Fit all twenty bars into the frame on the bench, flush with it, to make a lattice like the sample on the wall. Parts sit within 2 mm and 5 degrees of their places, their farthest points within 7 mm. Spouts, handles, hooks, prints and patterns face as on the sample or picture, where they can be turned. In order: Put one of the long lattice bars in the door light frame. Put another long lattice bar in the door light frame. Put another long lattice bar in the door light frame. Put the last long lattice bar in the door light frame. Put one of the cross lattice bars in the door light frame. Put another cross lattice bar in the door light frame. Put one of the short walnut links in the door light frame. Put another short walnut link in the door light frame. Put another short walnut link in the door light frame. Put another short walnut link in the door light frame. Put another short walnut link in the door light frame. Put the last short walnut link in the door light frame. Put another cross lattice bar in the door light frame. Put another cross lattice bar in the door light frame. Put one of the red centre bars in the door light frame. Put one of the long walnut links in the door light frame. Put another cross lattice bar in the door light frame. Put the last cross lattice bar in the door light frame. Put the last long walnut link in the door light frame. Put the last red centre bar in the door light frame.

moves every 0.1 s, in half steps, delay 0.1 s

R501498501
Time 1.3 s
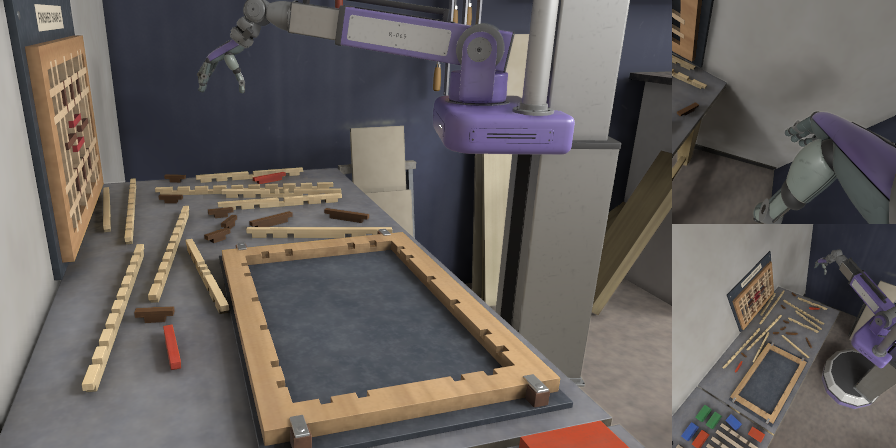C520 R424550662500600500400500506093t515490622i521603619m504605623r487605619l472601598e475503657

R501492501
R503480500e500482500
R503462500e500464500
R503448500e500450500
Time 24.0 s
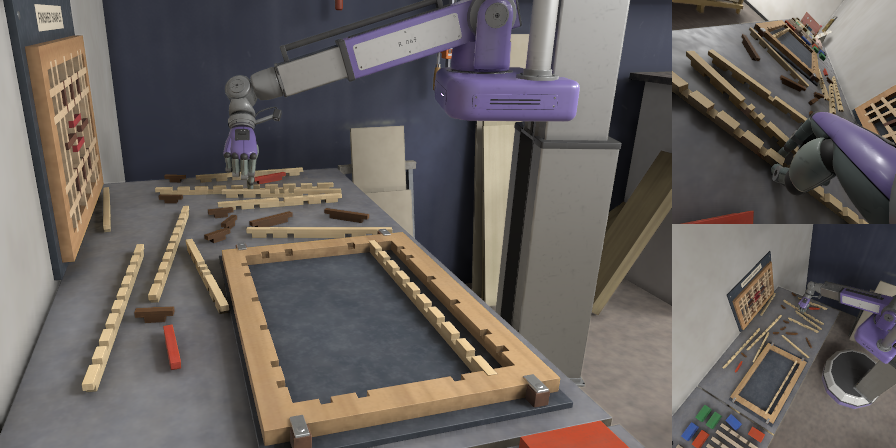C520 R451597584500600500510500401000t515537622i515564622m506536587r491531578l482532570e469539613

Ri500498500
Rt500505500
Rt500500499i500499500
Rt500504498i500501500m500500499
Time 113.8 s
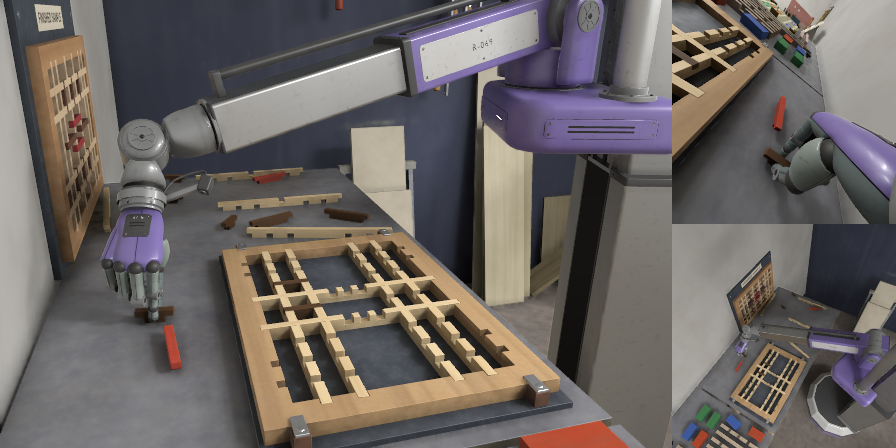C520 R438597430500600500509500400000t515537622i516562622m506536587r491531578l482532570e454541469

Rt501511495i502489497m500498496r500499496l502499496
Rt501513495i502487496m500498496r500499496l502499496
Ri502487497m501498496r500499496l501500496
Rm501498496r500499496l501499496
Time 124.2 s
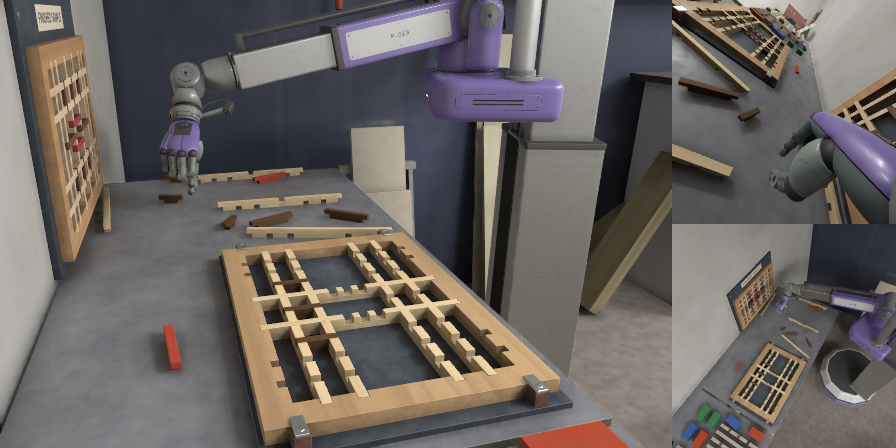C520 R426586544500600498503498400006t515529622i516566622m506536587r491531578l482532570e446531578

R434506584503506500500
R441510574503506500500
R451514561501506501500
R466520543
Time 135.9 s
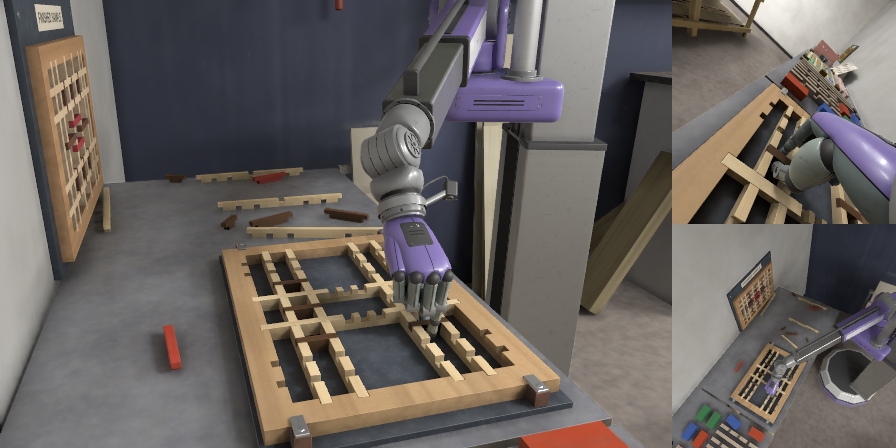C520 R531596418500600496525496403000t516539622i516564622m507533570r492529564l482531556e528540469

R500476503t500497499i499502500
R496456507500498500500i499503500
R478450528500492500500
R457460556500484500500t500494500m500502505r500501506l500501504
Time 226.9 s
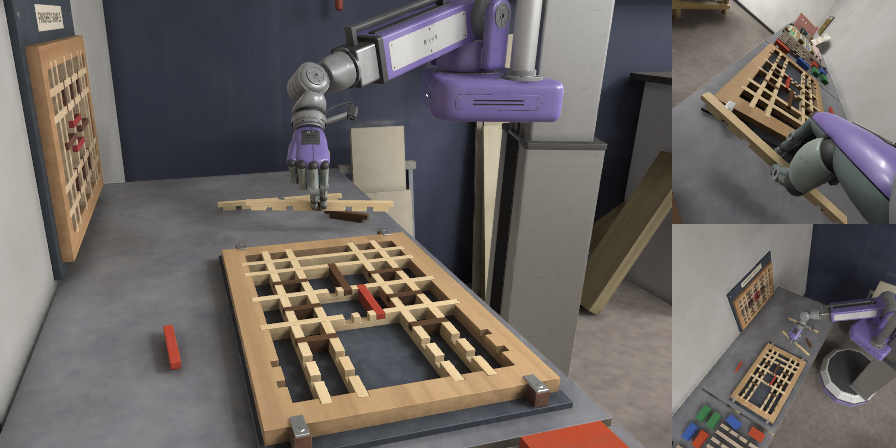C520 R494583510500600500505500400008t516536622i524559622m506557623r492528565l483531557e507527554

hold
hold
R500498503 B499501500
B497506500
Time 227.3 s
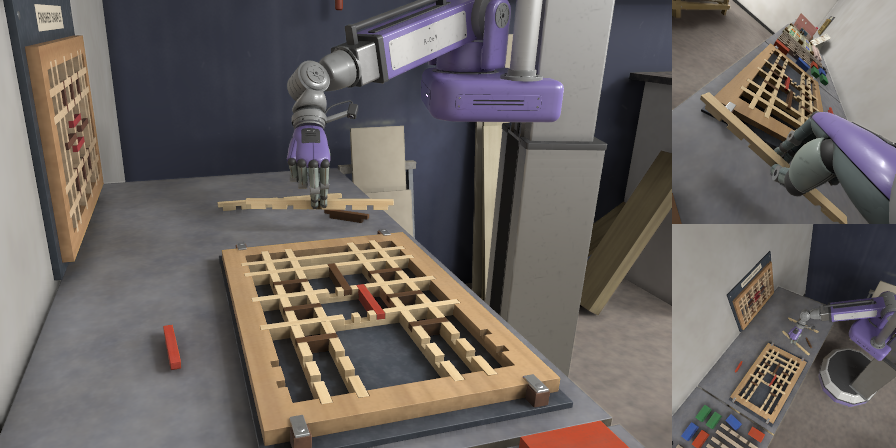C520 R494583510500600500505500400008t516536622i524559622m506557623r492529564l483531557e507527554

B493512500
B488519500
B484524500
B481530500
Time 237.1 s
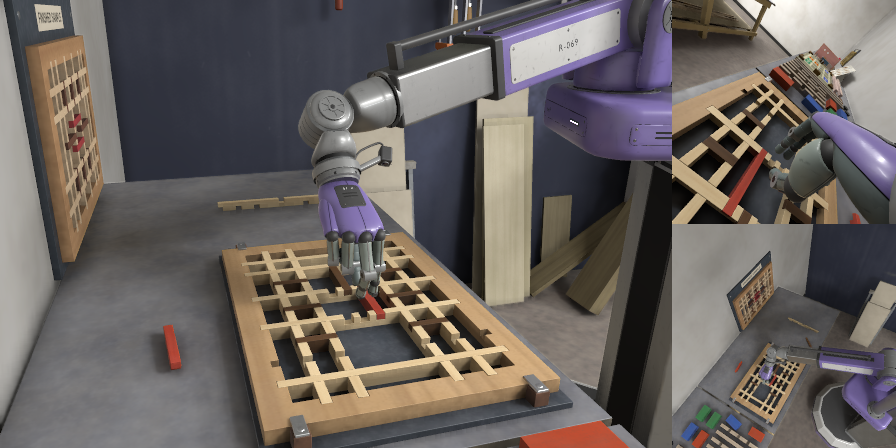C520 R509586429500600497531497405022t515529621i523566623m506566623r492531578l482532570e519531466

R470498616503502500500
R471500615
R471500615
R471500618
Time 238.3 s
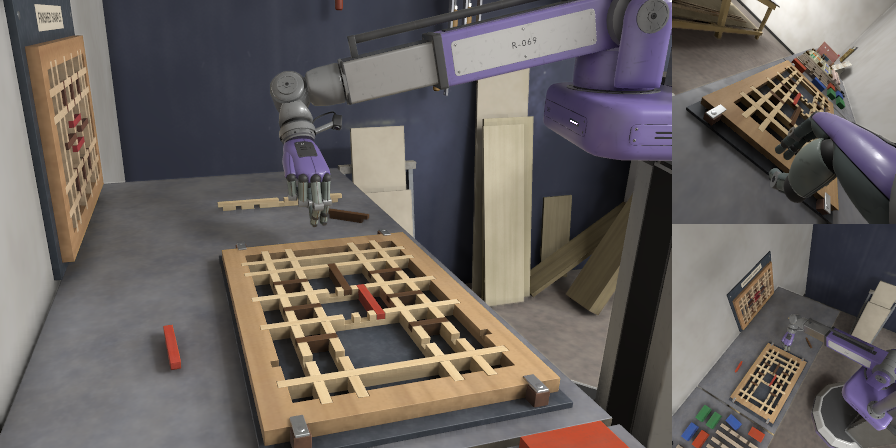C520 R492586498500600498530498405022t515529621i523566623m506566623r492531578l482532570e506530523

R470500616
R470500616
R470498616
R471498618503500500500
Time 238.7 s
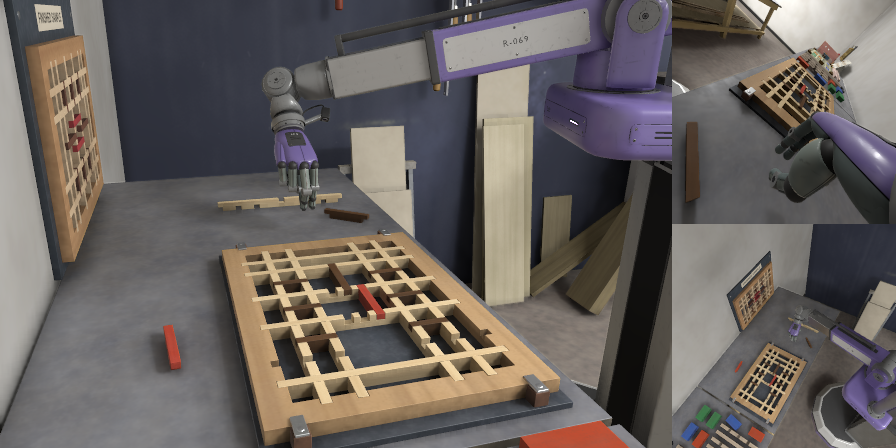C520 R487586521500600498530498405022t515529621i523566623m506566623r492531578l482532570e500531542

R471500618
R471504615
R471506612
R475510599
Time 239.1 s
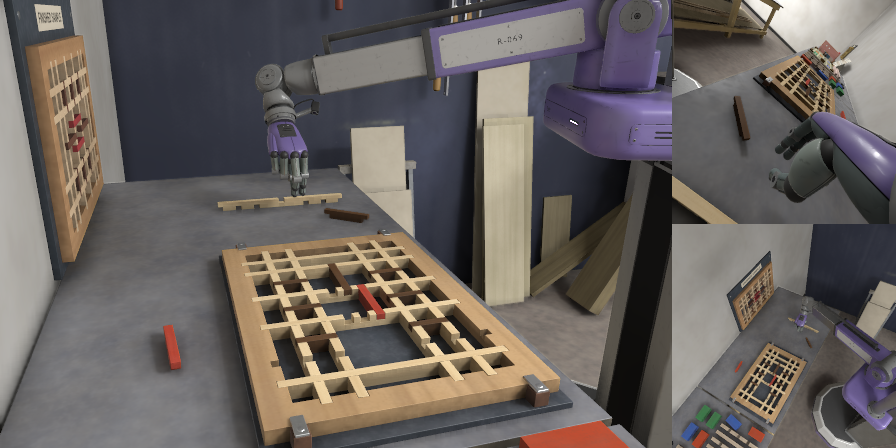C520 R481586544500600499530499405022t515529621i523566623m506566623r492531578l482532570e494531562

R479516584503500500500
R486522557
R493524533
R499516513
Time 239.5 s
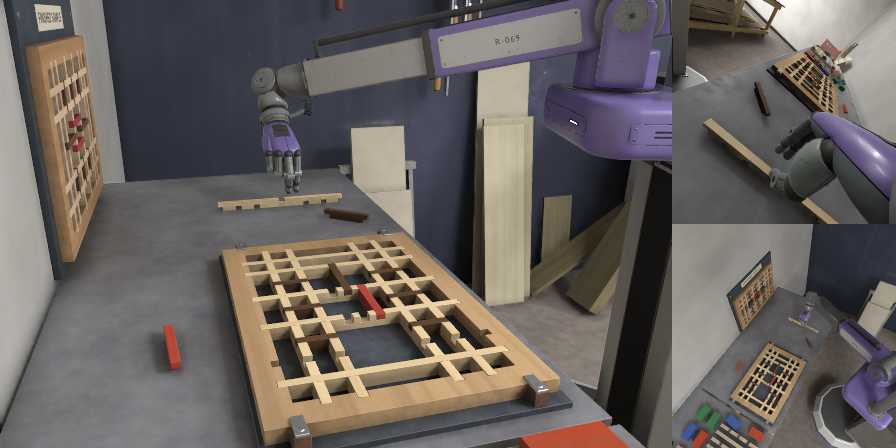C520 R477590559501600500530499405022t515529621i523566623m506566623r492531578l482532570e489534576

R501506504
hold
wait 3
R501500499
hold
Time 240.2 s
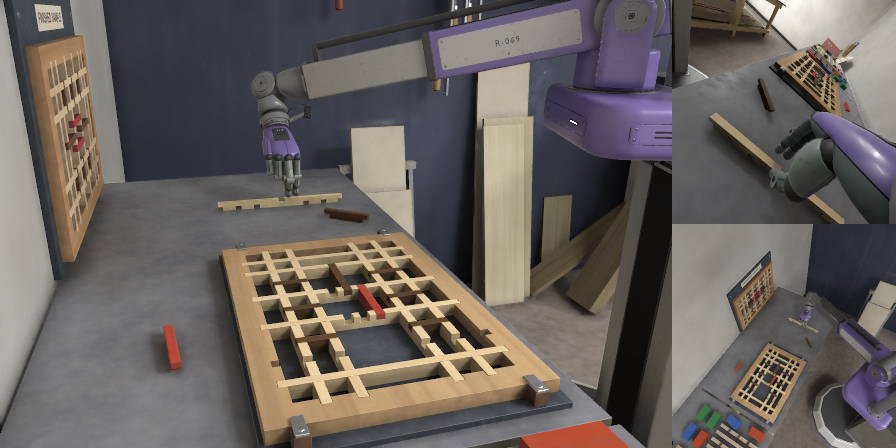C520 R477592560500600500530500405022t515529621i523566623m506566623r492531578l482532570e488536577

hold
hold
R501512501
R501526501t500500501m500498500
R501528501t500504501i500497500m500495500
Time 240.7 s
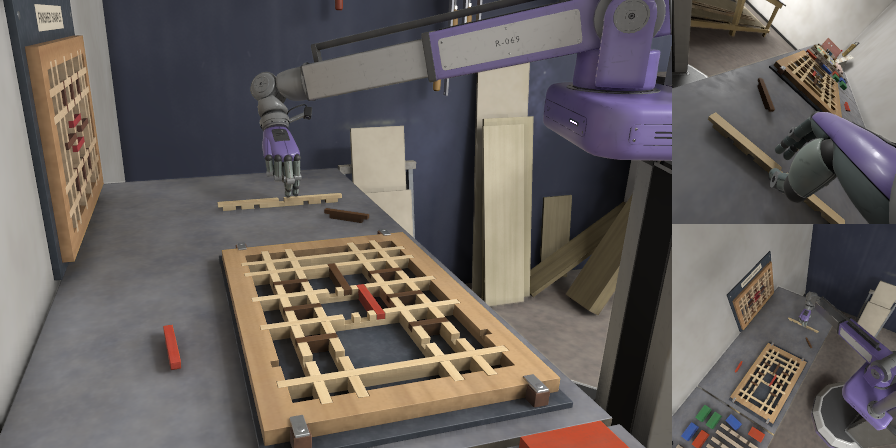C520 R477593559500600500530500405022t515529621i523566623m506566623r492531578l482532570e488537577

R501516499m500495500
R501506499t500505500i500496500m500495500
Rt500505500i500496500m500495500
Rt500505500m500495500
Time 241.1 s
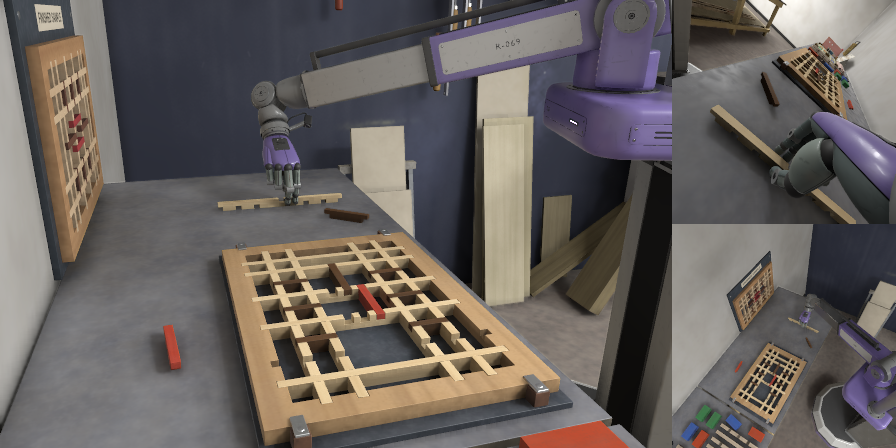C520 R477597559500600500530500405014t515533622i523563623m506561623r492531578l482532570e488541577

Rt500502500i500496499
Rt500500499i500496499m500500499
Rt500505498i500499500m500497499
R501500501t501511496i500499500m500495498r500499497l501500498
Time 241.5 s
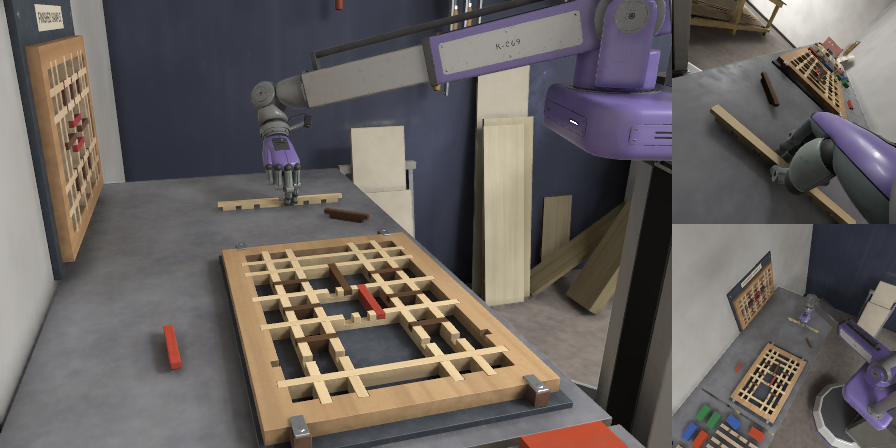C520 R477597559500600500530500405010t515534623i523559622m506558623r492531578l482532570e488541577

Rt501515495i499497499m500493497r500499496l502499496
Ri499495499r500499496
Rt501512496m499492497r500499496l502499496
Rr500499496l501499496
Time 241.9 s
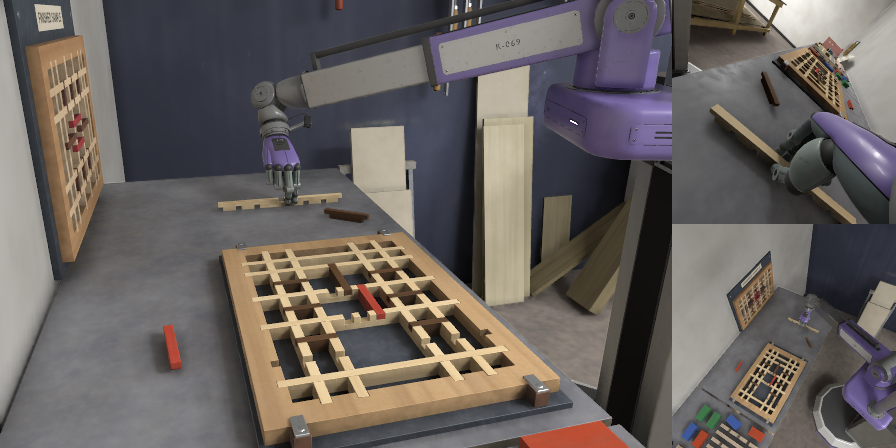C520 R477597559500600500530500405008t515536622i523560622m507558623r492530576l483531567e488541577

Rr500499496l501499496
Rr500499496l501500496
R503486500t502517493i499493498m500490495r500499496l501500497
R503466500t502518492r500499496l501500497
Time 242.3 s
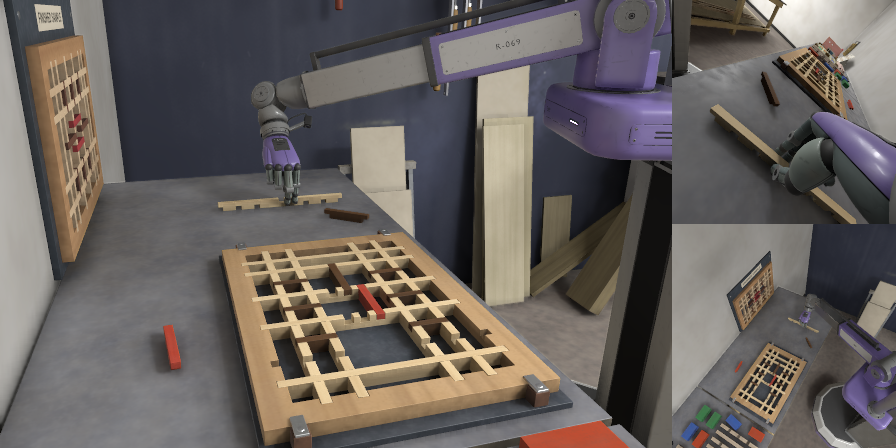C520 R477597559500600500530500405008t515536622i523559622m506558623r492529571l484530562e488541577

R506444489t502519492i499492498r500499496l500500498
R511434469r500500496
R519442440t501518493m498489495l500501499
R526460414r500500497l500501499
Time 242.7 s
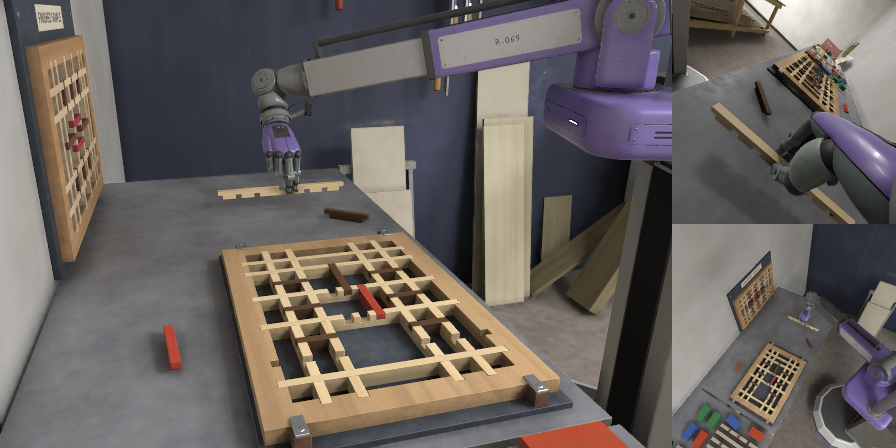C520 R478588557500600500530500405007t516537622i524559622m507558623r492528567l483530558e489533575

R532478397r500500497
R533490392
R533496392
R533498392497500500500
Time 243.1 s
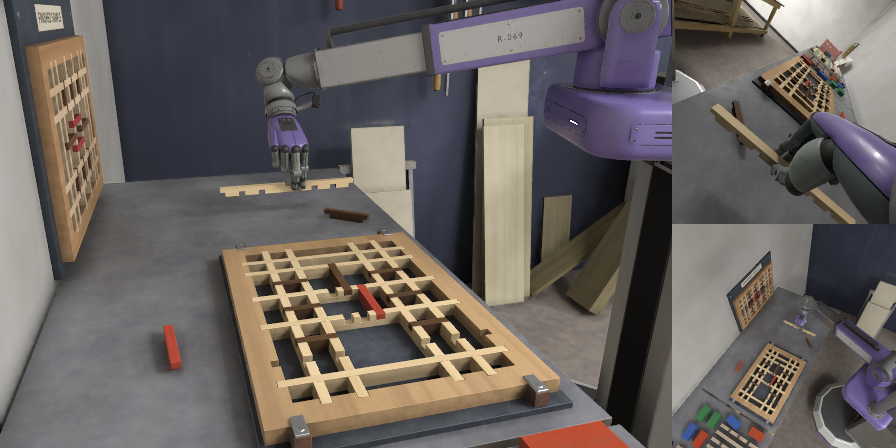C520 R483583538500600501530500405007t515536622i524559622m506558623r492528564l483531557e495528558

R533498389
R534498388
R534498391
R533498392
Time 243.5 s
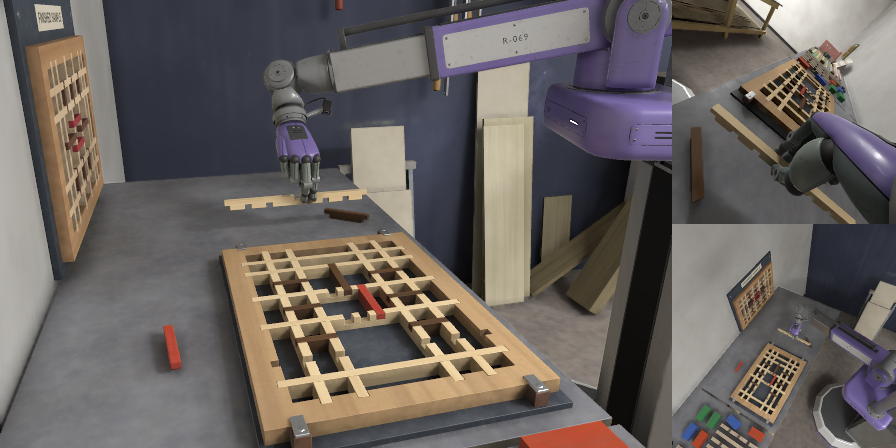C520 R489583516500600500530500405007t515536622i524559622m506558623r492528564l483531557e502528539

R533498392497500500500
R533498392
R533498392
R533498392
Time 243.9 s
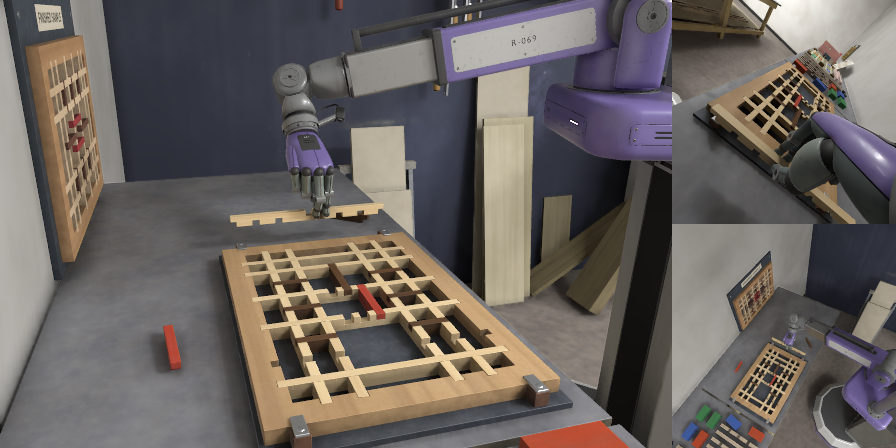C520 R495583494501600500530500405007t515536622i524559622m506558623r492528564l483531557e508528521

R533498392
R532498391
R533498392496500501500
R533498392
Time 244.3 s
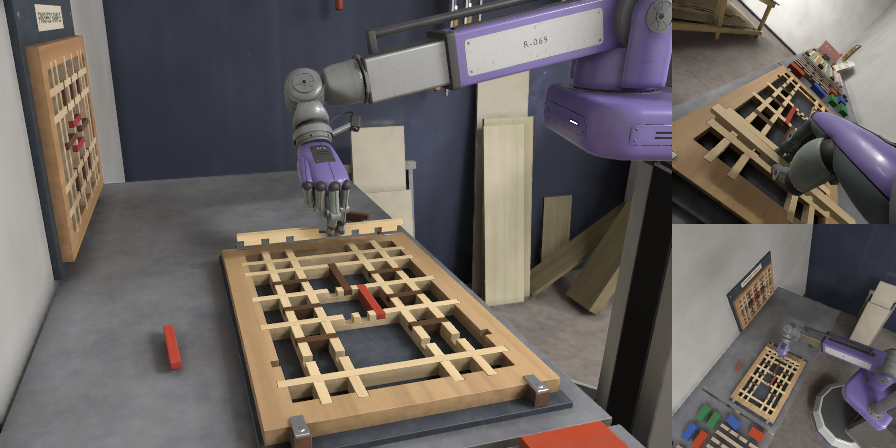C520 R502583472500600500530500405007t515536622i524559622m506558623r492528564l483531557e513528503

R533498392
R532498391
R532498391
R532498394
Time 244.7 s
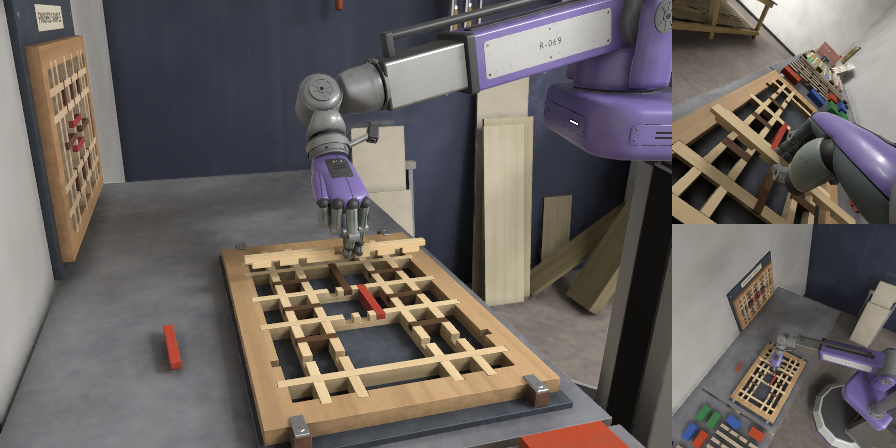C520 R507583452500600499530499405007t515536622i524559622m506558623r492528564l483531557e519528485

R532498394497498500500
R532498391
R532498391
R532500391
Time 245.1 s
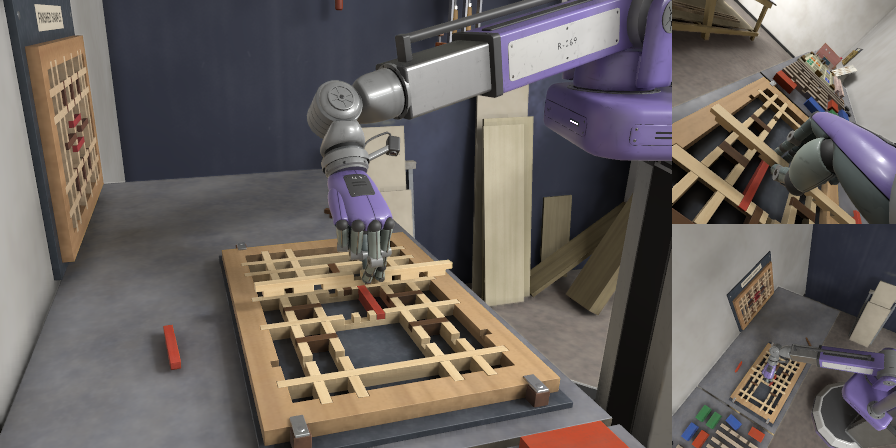C520 R514583428500600498531498405007t515536622i524559622m506558623r492528564l483531557e523528467

R529506399
R525510412
R516518438
R510526467
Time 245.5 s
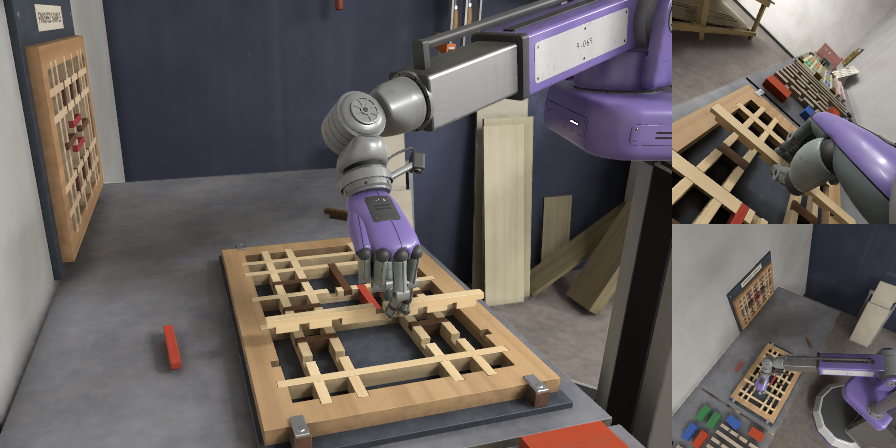C520 R520584408500600498531498405007t515536622i524559622m506558623r492528564l483531557e527530449

R504524490
R500514500
hold
R500498503
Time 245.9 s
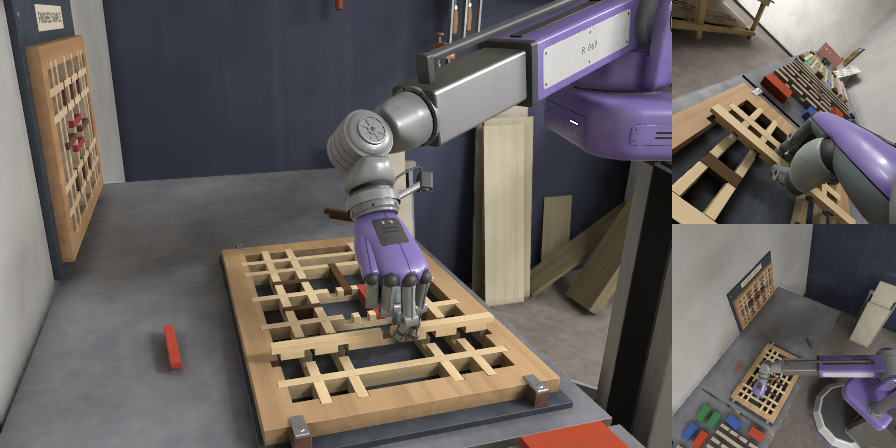C520 R521589403500600498531498405007t515536622i524559622m506558623r492528564l483531557e528534445

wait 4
R500498503
hold
hold
hold
R501502501
R501506501
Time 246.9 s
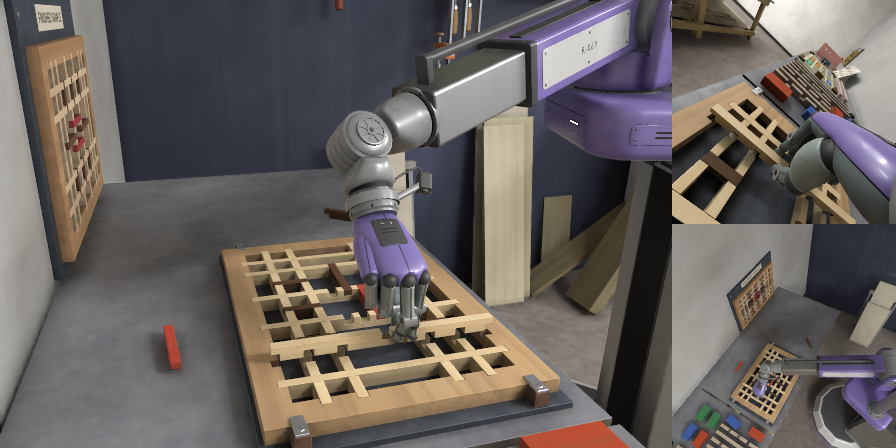C520 R521589403500600498531498405007t515536622i524559622m506558623r492528564l483531557e528534445

R501508501
R501506501
R501508501
R501508501
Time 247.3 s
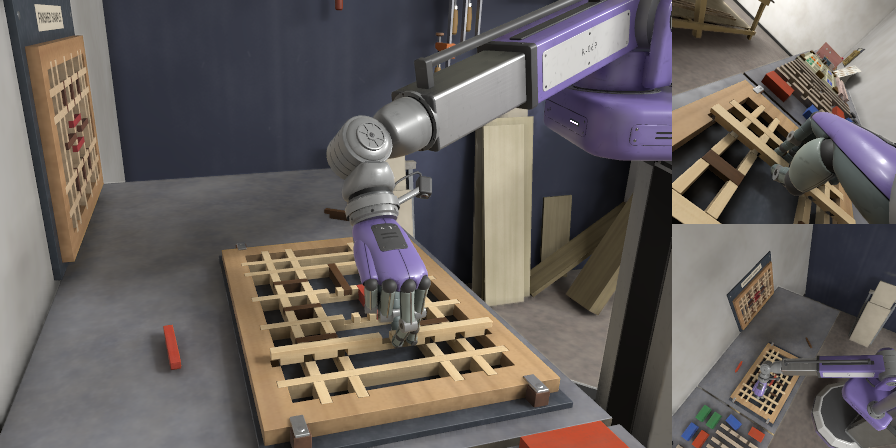C520 R521591403500600498531498405007t515536622i524559622m506558623r492528564l483531557e528535445

hold
hold
hold
R500500503t503521491i498490497m500488494r499501498
R501502504497500500500t503526488i498488496m500486493
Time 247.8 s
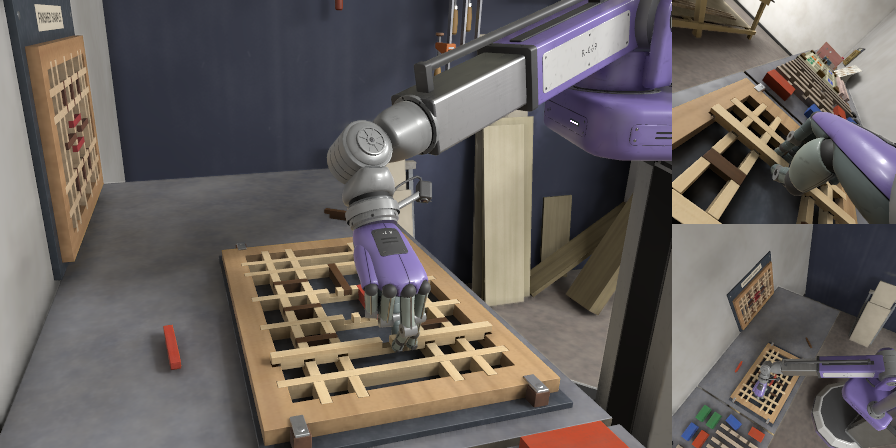C520 R521592403500600498531498405007t515536622i524558622m506558623r492528564l483531557e528536445

R501504504m499486493
R501508504t503526487i498487496
R501508501r500500499
R501508499
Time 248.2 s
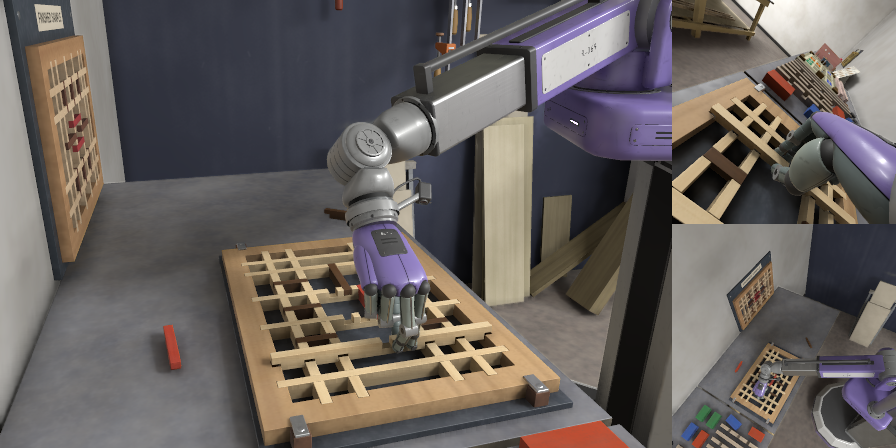C520 R521593403500600496531496405006t515537622i524559622m506558623r492529564l483531556e528537446

R500508500
R500510503
R500518503
R500522503
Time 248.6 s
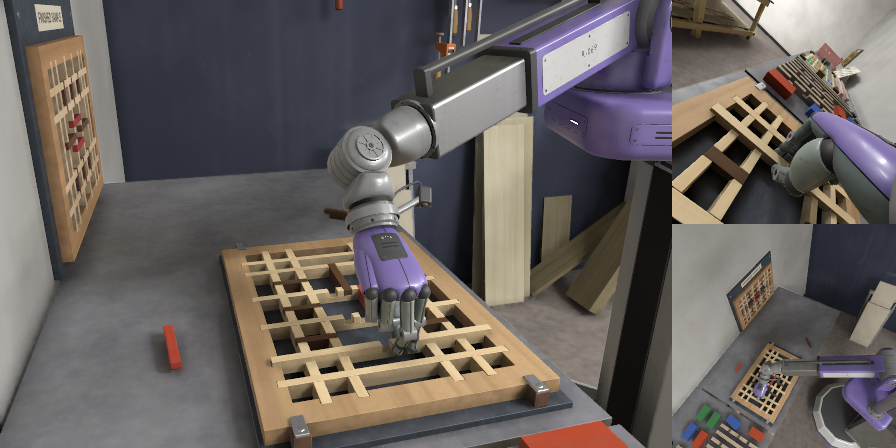C520 R521594403500600496531496405006t515536622i524558622m505557623r492529564l483531556e528538445

R500518503
hold
Rt503527487i498489496
hold
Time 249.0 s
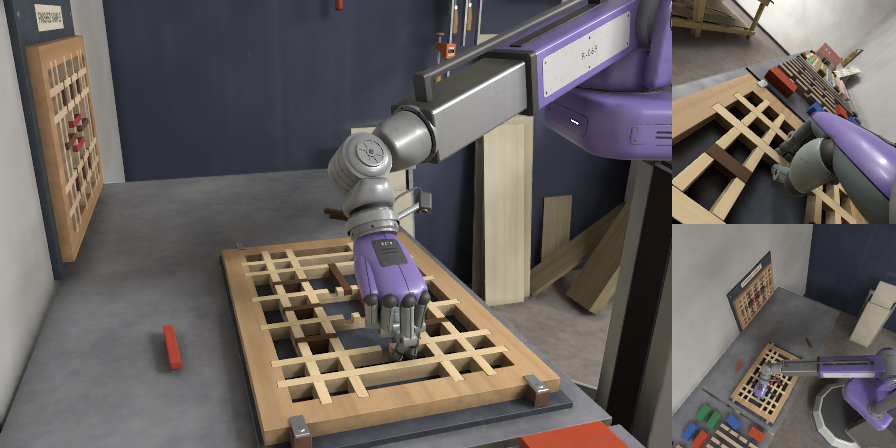C520 R521596403500600496531496405006t515536622i524558622m505557623r492529564l483531556e527540445

hold
R500504503
R500496503
R500494503
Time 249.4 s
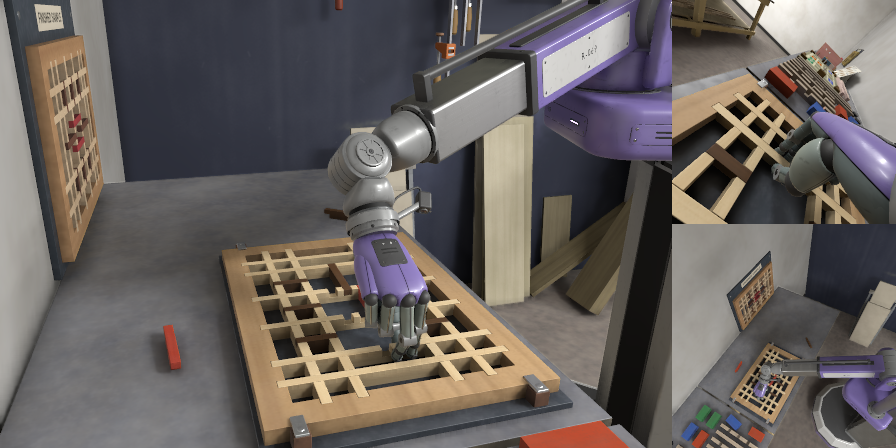C520 R521595403500600496531496405006t515537621i524559622m505557623r492529564l483531556e528540446

R500492503
hold
hold
R501498501
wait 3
Rt503522490i498489497m500487494
Rt501510497i499496499m500495498
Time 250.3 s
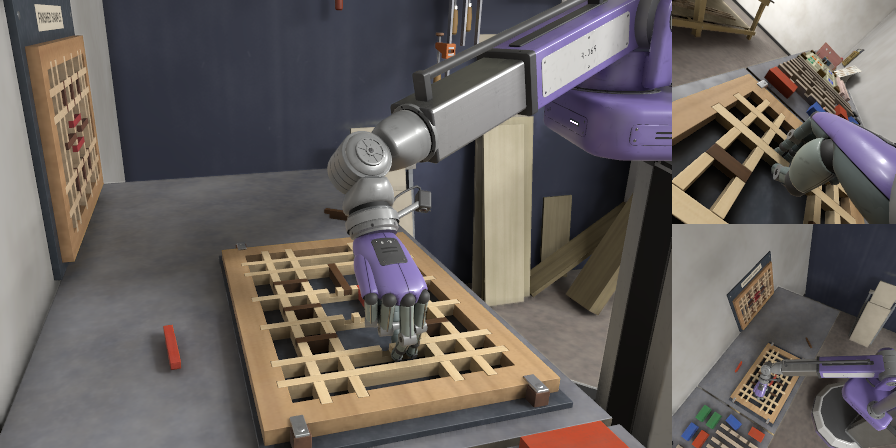C520 R521595403500600496531497405006t515537622i524559622m505558623r492529564l483531556e528539446

Rt500499500i500501500m500501500r500500499l499500500
Rr500500501l501500500
Ri500501500m500501500r500500501l501500500
Rt500500499i500501500r499500500l501500500
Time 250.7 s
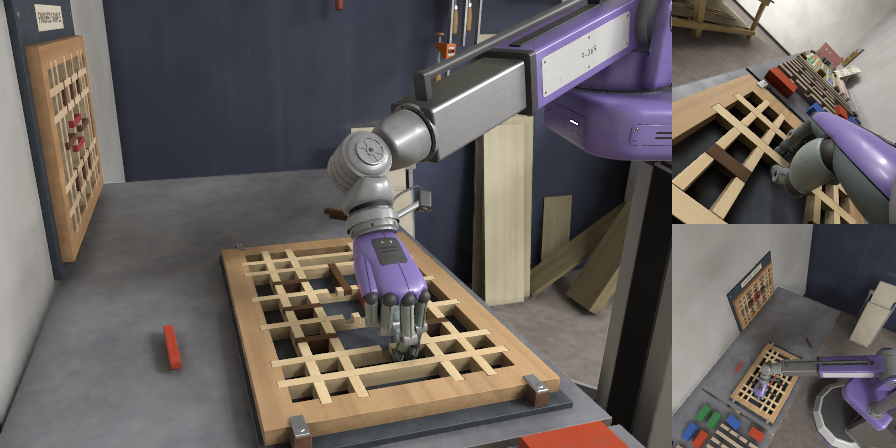C520 R521595403500600496531497405010t515535622i524561622m505559624r492529564l483531556e528539446

Rt500498500i500502500m500502500r500500499
Ri500502500m499503500
Rt500498500
Rt500498500i500502500m500503499r500500503l500500502
R500496503r499501509l500500508
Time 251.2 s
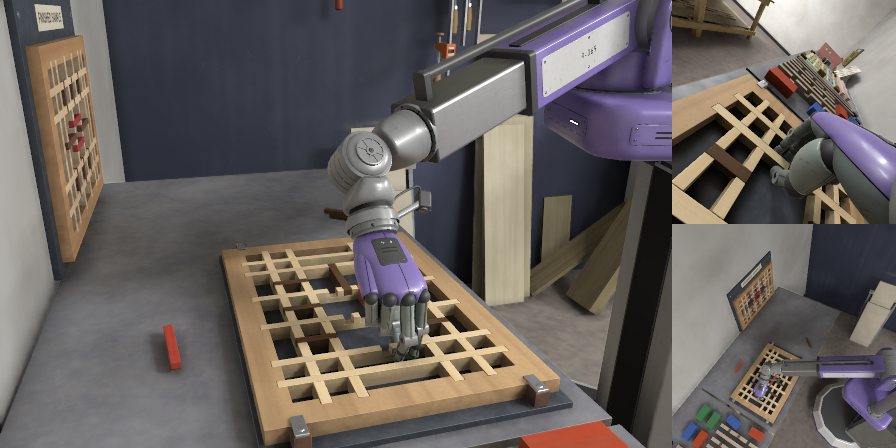C520 R521595403500600496531497405015t515533622i524563622m505562624r492529564l483531556e528539446

R500478503m501501499l500501511
R499456507m501500500l500501507
R496452533500504500500i500499500r500501503
R495462565500510500500t500497500i500502500m501502500r500501503l500501502
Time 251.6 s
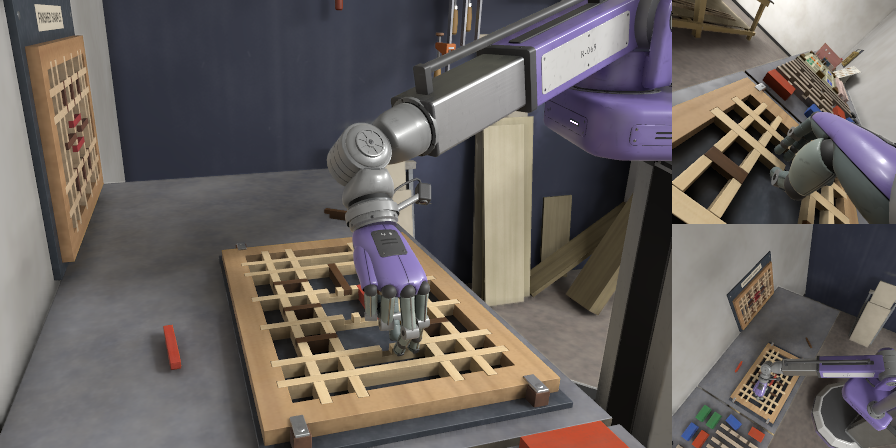C520 R521591404500600496531497405017t515532622i524564622m506564623r491530574l482531565e528536446

R492476593500514500500r500501503l500501502
R490486608501516499500i500502501m500502500r500501503l500501502
R488494615503518500500l500500504
R488496615503518500500
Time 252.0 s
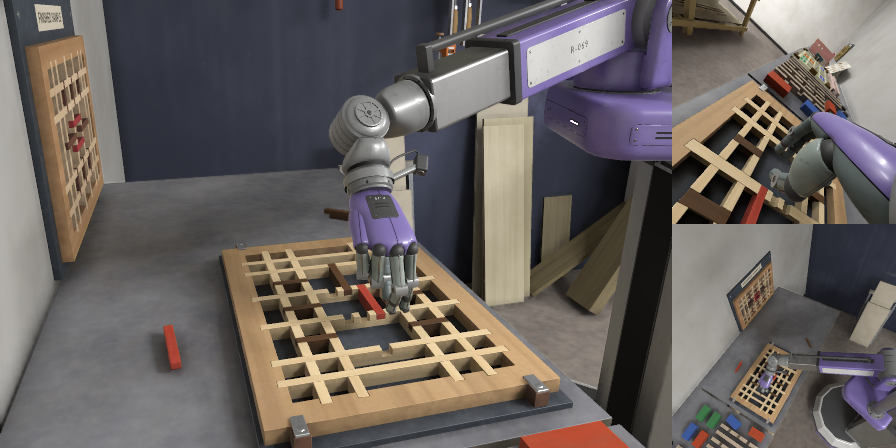C520 R519586419500600496523497403022t515529622i524566623m507566623r491531577l482532567e530531461

R488498615501516501500
R487498613500516500500
R488500615503516500500
R488500615503516500500
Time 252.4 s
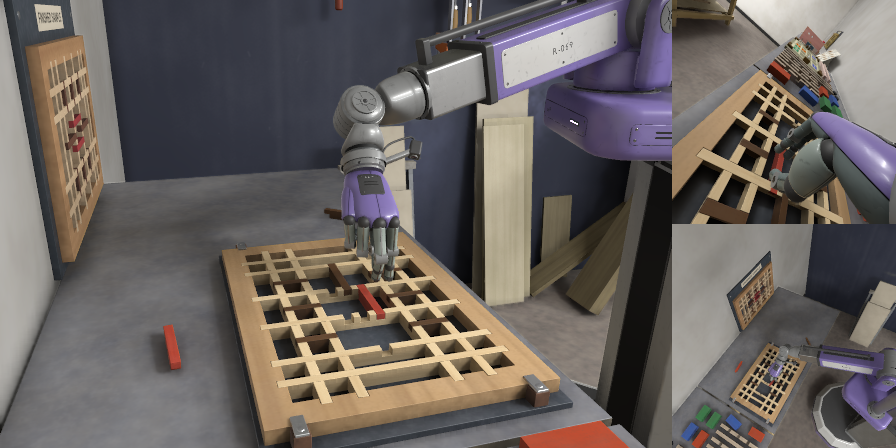C520 R517586439499600497513497401022t515529622i524566623m506566623r492531579l482532570e532530482

R488500615503518500500
R488498615503518500500
R487500613503516500500
R487500613503516500500
